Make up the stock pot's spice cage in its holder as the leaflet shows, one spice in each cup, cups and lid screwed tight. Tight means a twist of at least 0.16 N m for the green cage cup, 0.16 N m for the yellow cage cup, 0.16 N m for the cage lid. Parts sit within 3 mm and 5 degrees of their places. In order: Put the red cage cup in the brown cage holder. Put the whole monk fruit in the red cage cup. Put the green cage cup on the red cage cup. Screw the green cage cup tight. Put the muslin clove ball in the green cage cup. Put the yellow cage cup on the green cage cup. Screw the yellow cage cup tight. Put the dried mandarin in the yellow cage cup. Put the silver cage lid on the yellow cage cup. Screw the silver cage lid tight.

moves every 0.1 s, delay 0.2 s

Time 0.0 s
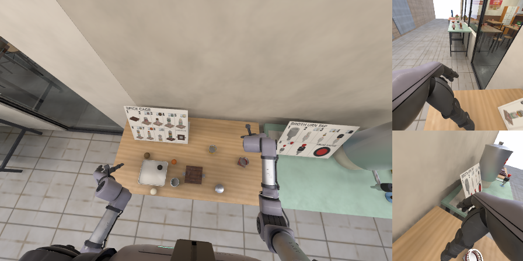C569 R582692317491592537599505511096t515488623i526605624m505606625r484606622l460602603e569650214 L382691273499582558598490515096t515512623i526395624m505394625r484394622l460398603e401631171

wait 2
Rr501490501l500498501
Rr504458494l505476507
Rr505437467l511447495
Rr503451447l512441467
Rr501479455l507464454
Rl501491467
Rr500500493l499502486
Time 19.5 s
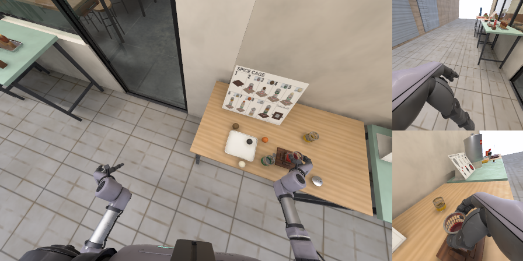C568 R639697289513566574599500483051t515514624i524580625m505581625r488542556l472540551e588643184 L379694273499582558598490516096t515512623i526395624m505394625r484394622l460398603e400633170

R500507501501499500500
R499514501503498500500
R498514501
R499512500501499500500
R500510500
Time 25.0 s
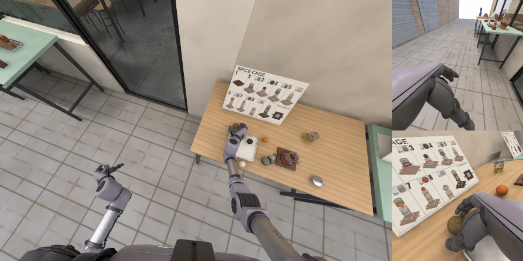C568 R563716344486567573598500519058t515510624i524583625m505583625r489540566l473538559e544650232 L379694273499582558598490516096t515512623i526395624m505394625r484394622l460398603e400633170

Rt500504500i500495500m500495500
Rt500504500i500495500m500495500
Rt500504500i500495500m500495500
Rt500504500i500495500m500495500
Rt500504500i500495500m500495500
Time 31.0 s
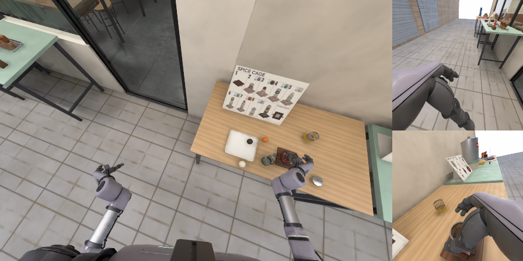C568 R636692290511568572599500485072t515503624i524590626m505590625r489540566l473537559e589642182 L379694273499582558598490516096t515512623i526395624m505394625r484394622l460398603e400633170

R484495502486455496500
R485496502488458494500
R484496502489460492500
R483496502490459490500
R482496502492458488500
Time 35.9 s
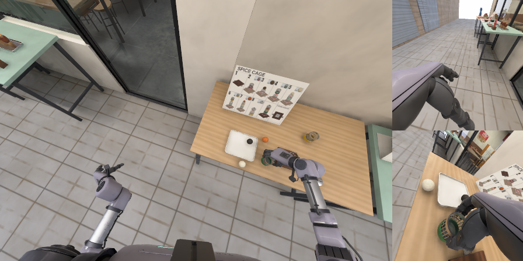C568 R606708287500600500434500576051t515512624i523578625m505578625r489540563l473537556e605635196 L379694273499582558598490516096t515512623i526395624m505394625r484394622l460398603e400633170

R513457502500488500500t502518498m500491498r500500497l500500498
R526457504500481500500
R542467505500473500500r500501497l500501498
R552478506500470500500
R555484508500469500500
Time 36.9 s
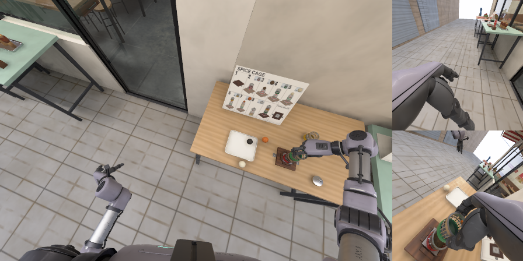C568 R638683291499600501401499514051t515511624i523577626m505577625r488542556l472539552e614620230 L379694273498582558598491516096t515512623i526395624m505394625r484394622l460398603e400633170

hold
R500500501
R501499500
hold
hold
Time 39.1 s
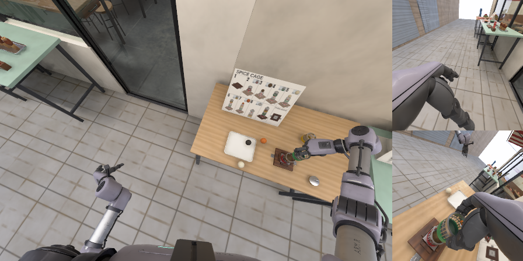C569 R643680285500600500401500512051t515511624i523577626m505577625r488543555l472540551e617616226 L383690269499582558598490515096t515512623i526395624m505394625r484394622l460398603e403630166

R499523501
R500518501
R500513501
R501509500
hold
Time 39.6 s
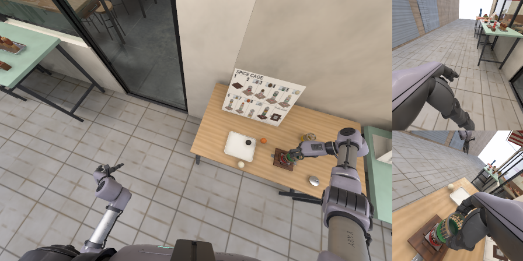C569 R643691285500600500401500512051t515511624i523577626m505577625r488543555l472540551e613617234 L383690269499582558598491515096t515512623i526395624m505394625r484394622l460398603e403630166

hold
L500500500
hold
R500502500500506500500
R500502499500520500500
R501502498500534500500
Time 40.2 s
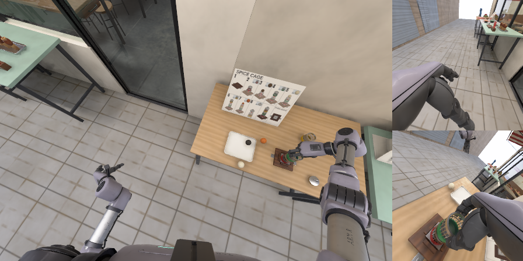C569 R643691285500600500401500516051t516511624i523577625m505577625r488543555l472540551e613617234 L383690269499582558598490515096t515512623i526395624m505394625r484394622l460398603e404630166

R501503497500546500500
R500502499500552500500
R499502498501551500500
R499502498501549500500
R499502498501544501500
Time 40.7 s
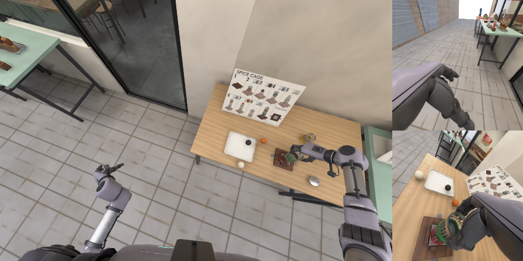C569 R643691285501600499444501583051t515511624i523577625m505577625r488543555l472540551e621617200 L383690269499582558598490515096t515512623i526395624m505394625r484394622l460398603e403630166

R498502498501540501500
R498502498501540500500
R498502499501540500500
R498502499501541500500
R498502499500545500500
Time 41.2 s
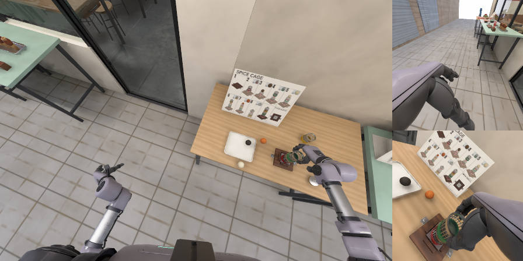C569 R644691285500600500512500599051t515511624i523577625m505577625r488543555l472540551e619618187 L383690269499582558598490515096t515512623i526395624m505394625r484394622l460398603e403630166

R498502499500551500500
R498502499500554500500
R498502499500556500500
R498503499500555500500
R498502499499555500500
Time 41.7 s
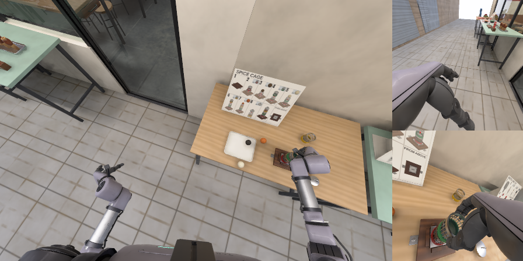C569 R644691285500600501591500541051t515511624i523577626m505577625r488543555l472540551e599638195 L383690269499582558598491515096t515512623i526395624m505394625r484394622l460398603e404630166

R498502499499555500500
R498503499499555500500
R498502499499557500500
R498502500499556500500
R498502500499555500500t503518498m500491498
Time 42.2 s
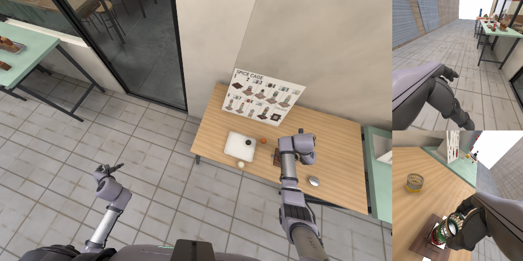C569 R644692285500600501581500442051t515511624i523577625m505577625r488543555l472540551e588640224 L383690269499582558598491515096t515512623i526395624m505394625r484394622l460398603e404630166

R498502500499555501500
R498502500499551501500
R498502500500542500500
R497502499500527500500
R498502499500512501500
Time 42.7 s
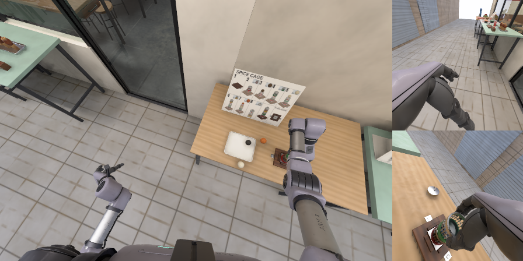C569 R643692285501600500502500400051t515511624i523578625m505577625r488543555l472540551e592623250 L383690269499582558598490515096t515512623i526395624m505394625r484394622l460398603e403630166

hold
hold
R499502500500499500500t501513499i499493499m500493498
Rt500504500i500498500m500498500
R499502500500498500500t500499500i500501500m500501500
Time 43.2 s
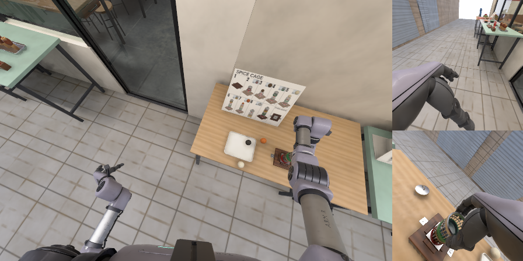C569 R643692284500600500492500400051t516511624i523578625m505577625r488543555l472540551e593620253 L383690269499582558598490515096t515512623i526395624m505394625r484394622l460398603e403630166

R499502500500495500500
R499502500500485500500t500499500m500501500
R500501501500472500500t500499500i500501500m500501500
R501501500500459500500t500497500i500503500m500503500
R500500500501449500500t500496500i501507500m500507500r500499503l500499503
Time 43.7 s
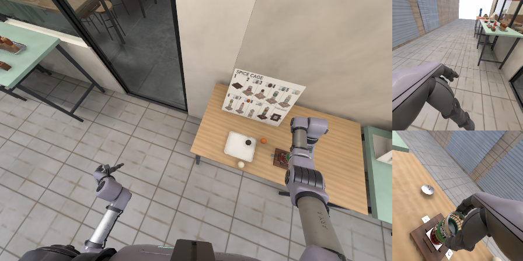C569 R643692285500600499516499401055t516509625i523580626m505579625r488543555l472540551e591626247 L383690269499582558598490515096t515512623i526395624m505394625r484394622l460398603e403630166

R500500500501446500500t499498500m500507500r500497506l500499504
R500500500500446499500t499500500i500503500m500504500r500497507l500499504
R500500500500445499500t499501500r500499506l500499505
R500500499501444500500i500499500r500500505
R501500499501446500500t500501500l500499503
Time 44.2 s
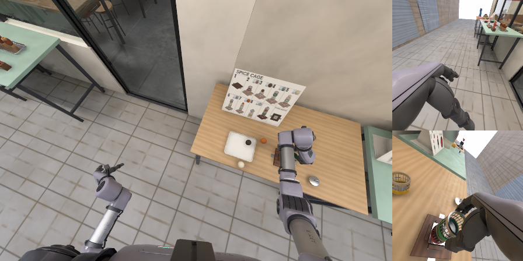C569 R643692285500600499592500461064t515507625i524586626m505586625r489540563l473538556e588641219 L383690269499582558598490515096t515512623i526395624m505394625r484394622l460398603e404630166

R501499500501444500500
R500499501501445500500
R500499500501445501500
R500499500501445501500
R500499500501446501500
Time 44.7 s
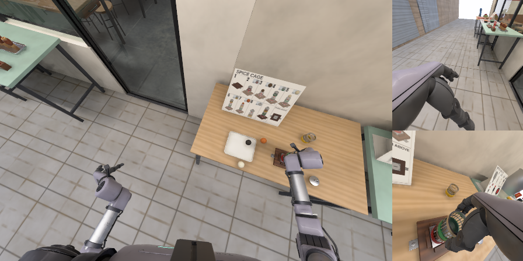C569 R643692285501600499581500559063t515508624i524586626m505586625r489540566l473538559e602636191 L383690269499582558598490515096t515512623i526395624m505394625r484394622l460398603e403630166

R500499500501452502500
R500498500501457502500
R501498500501459501500
R502499500501461501500
R501499501500461501500
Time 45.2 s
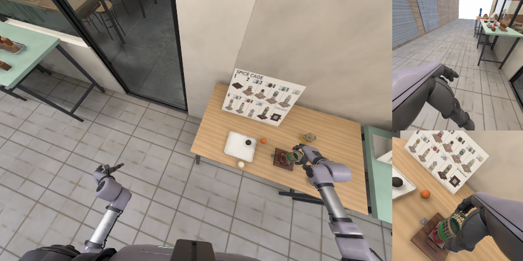C569 R643692285501600499511501599063t515508624i524586626m505586625r489540566l473538559e617621186 L383690269499582558598490515096t515512623i526395624m505394625r484394622l460398603e403630166

R501498501500460501500
R500498501500456502500
R500498501500454502500
R499498502500459501500
R498498501499469501500
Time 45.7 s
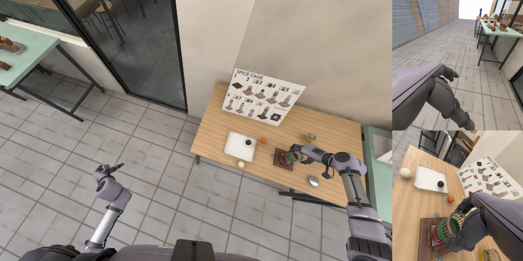C569 R643692285501600500431500572063t515508624i524586626m505586625r489540566l473538559e621618205 L383690269499582558598491515096t515512623i526395624m505394625r484394622l460398603e404630166

R499499500499483501500
R500499500499495501500
hold
hold
Rt500502500i500498500m500498500
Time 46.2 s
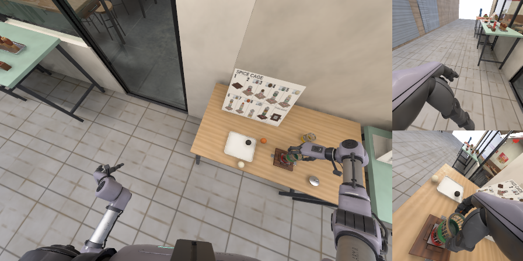C569 R643692285500600500413500549063t515508624i524586626m505586625r489540566l473538559e618619216 L383690269499582558598491515096t515512623i526395624m505394625r484394622l460398603e404630166

Rt500504500i500496500m500495500
Rt500505500i500496500m500495500
Rt500504500i500496500m500495500
Rt500499500i500495500m500495500
Ri500495500m500495500
Ri500495500m500501500
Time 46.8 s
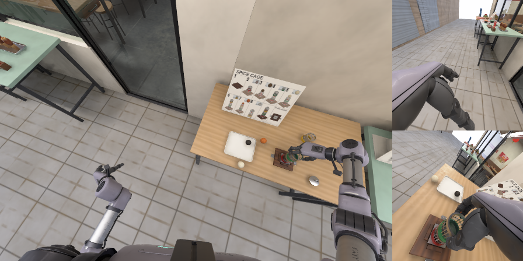C569 R643691285500600500413500549055t515511625i524581626m505580625r489540566l473538559e618619216 L383690269499582558598490515096t515512623i526395624m505394625r484394622l460398603e404630166

Rt500502500i500499500m500499500
Rt500514499i500495499m500494499r500500499l500500499
Rt501525496i499489498m500488497r500500497l500500497
R500500500500504500500t502530494i499485497m500486496
R500500500500517500500r500500497l500500498
R500500500500530500500t502530494i499484497m500484496r500500497l500500498
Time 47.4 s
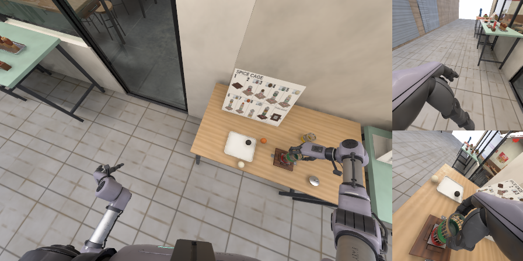C569 R643692285500600500414500550051t515512624i523577625m505578625r489540564l473538557e618619215 L383690269499582558598490515096t515512623i526395624m505394625r484394622l460398603e404630166

R501501499500539500500l500500498
R501501499500546500500t503530494r500500497l500500498
R500501499500546500500
R499501499501542500500r500501497l500501498
R499501499501540499500
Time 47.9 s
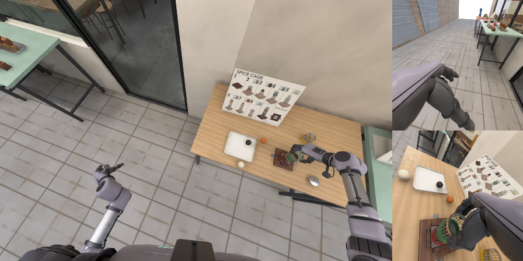C569 R643692285500600499454501589050t514513624i523577625m505578625r489540560l473538554e622616197 L383690269499582558598490515096t515512623i526395624m505394625r484394622l460398603e403630166

R499501499501540499500
R499501500500540500500r500501499l500501499
R500501500500542500500
R500501500500549499500
R500501499500555499500t504530494r500501499l500501499
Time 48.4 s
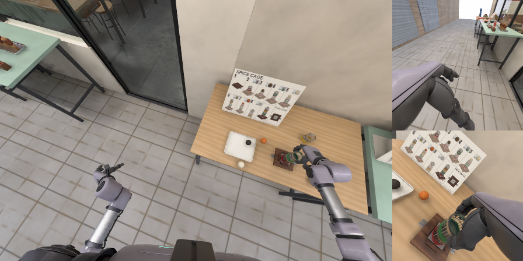C569 R643692285499600500536500593050t514512624i523577625m505578625r488541557l473539552e613625185 L383690269499582558598490515096t515512623i526395624m505394625r484394622l460398603e404630166

R500502499499556499500
R500502500499556500500
R499502500499556500500
R498502499499556500500
R498502499499556500500
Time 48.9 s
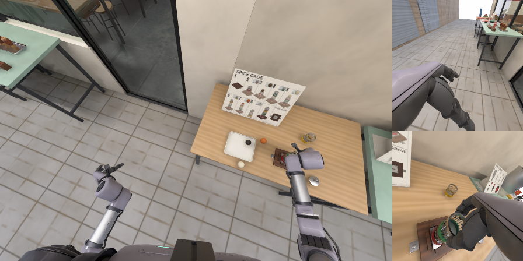C569 R644692285500600501598500518050t515512624i523577625m505578625r488542556l472540551e593641204 L383690269499582558598491515096t515512623i526395624m505394625r484394622l460398603e404630166

R498502500498555501500
R498502500498556501500
R497502500499556501500
R497502499499557501500
R497501500499553501500
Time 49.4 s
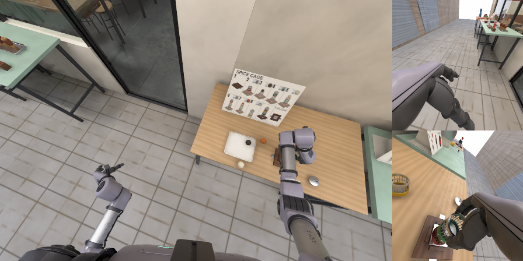C569 R644692285500600501566501424050t515512624i523577625m505578625r488542556l472540551e589636234 L383690269499582558598491515096t515512623i526395624m505394625r484394622l460398603e404630166

R497501500499544501500
R497501500499531501500
R497501501500516501500
hold
hold
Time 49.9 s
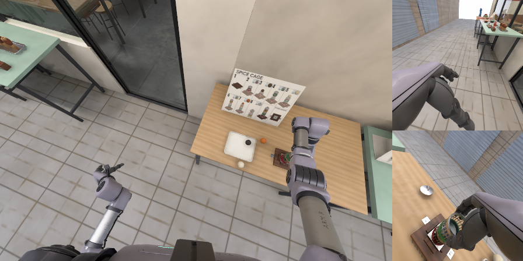C569 R644692285500600500492500400050t515512624i523577625m505578625r488542556l472540551e593620253 L383690269499582558598490515096t515512623i526395624m505394625r484394622l460398603e403630166

hold
R498501501500499500500t502519498i499490499m500490498
R498501501500498500500t500503500i500498500m500498500
R498502501500498500500t500499500i500501500m500501500
R498502501500495501500
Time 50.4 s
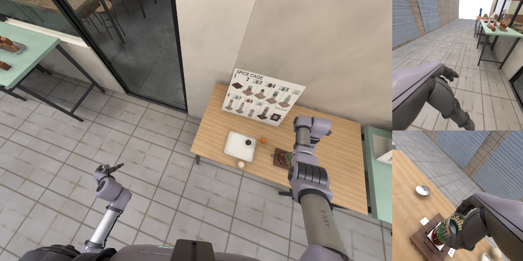C569 R643692284501600500492500400051t516512625i523578626m505578625r488542556l472540551e593620252 L383690269499582558598490515096t515512623i526395624m505394625r484394622l460398603e403630166

R498501501500484501500t500499500
R498501500500472500500i500500499m500501500
R499501500500459500500t499496500i500503500m500504500
R500500501500449500500t499495500i501507500m500506500r500499504l500499503
R500500500500445500500t500497500i501507500m500505500r500499505l501498505
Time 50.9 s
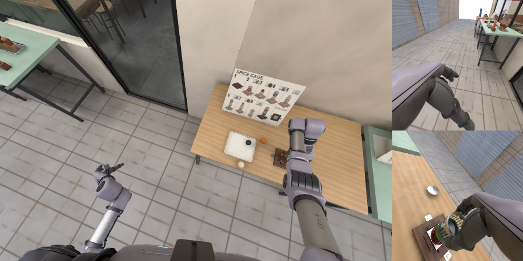C569 R643692285500600500532500405057t515509625i524581625m505581625r488542556l472540551e590630242 L383690269499582558598490515096t515512623i526395624m505394625r484394622l460398603e404630166

R500500499500444499500t500501500i500503500r500499506l501498506
R500500499500444499500r500499505l500499505
R500500500501445500500i500499500r500499505
R500499501501444500500l500500502
R500499500501445500500
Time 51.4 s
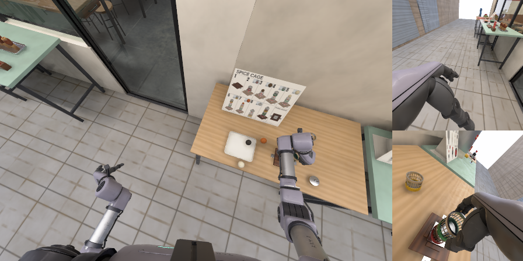C569 R643692285500600500598500480064t515508625i524586625m505586625r489540564l473538558e589642213 L383690269499582558598490515096t515512623i526395624m505394625r484394622l460398603e403630166

R500499500501445500500
R500499500501446500500
R500499500501445501500
R500499500501446501500
R501499500501451501500
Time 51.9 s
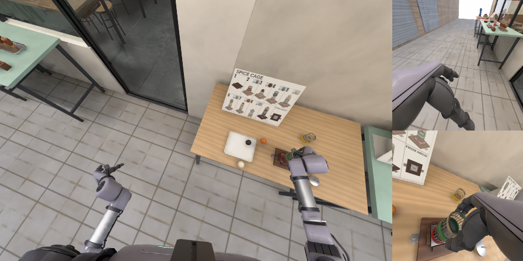C569 R643692285500600499567500574063t515508625i524586625m505586625r489540566l473538559e606632188 L383690269499582558598490515096t515512623i526395624m505394625r484394622l460398603e403629166

R501499501501456501500
R501499501500459501500
R502499500500460500500
R501499500500461501500
R501498500500459501500
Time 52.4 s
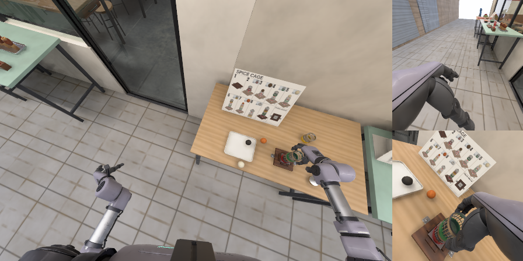C569 R643692285501600499489501599063t515508625i524586625m505586625r489540566l473538559e621617189 L383690269499582558598490515096t515512623i526395624m505394625r484394622l460398603e403630166

R501498501500456501500
R500498501500454501500
R499498502500460501500
R499499501500469501500
R499499500500482501500
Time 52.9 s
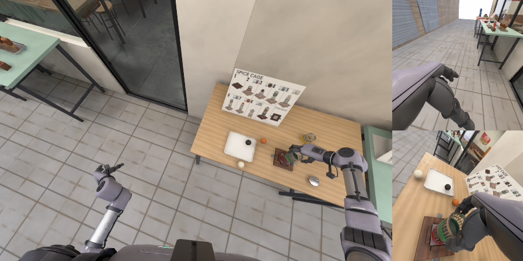C569 R643692285501600500422501562063t515508625i524586625m505586625r489540566l473538559e619619209 L383690269499582558598491515096t515512623i526395624m505394625r484394622l460398603e404630166

hold
hold
hold
R500500501t500502500i500497500m500497500
Rt500504500i499494500m500495500
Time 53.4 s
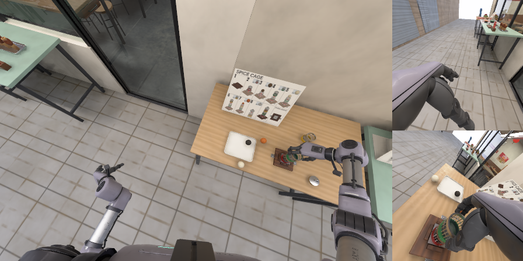C569 R643692285500600500413500549063t515508625i524586625m505586625r489540566l473538559e618619216 L383690269499582558598490515096t515512623i526395624m505394625r484394622l460398603e404630166

Rt500504500m500495500
Rt500504500i499495500m500495500
Rt500499500i500495500m500495500
Ri500495500m500495500
Rt500507499i500498500m500497499
